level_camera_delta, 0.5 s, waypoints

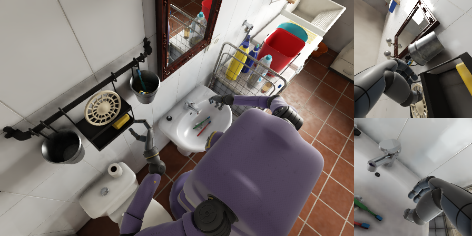R 371 1253 771, 3 100 1, -61 1 79, 26, tips 17 19 105, 26 61 106, 7 61 106. L -129 753 340, -86 -22 46, -50 44 -74, 26, tips 17 -19 106, 26 -61 106, 7 -61 106. Camera 2173, 6 89 45, 100 -7 0

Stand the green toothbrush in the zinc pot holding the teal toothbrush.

R500556500500500500499t500500500i500500500m500500500 L500556500t500500500i500500500
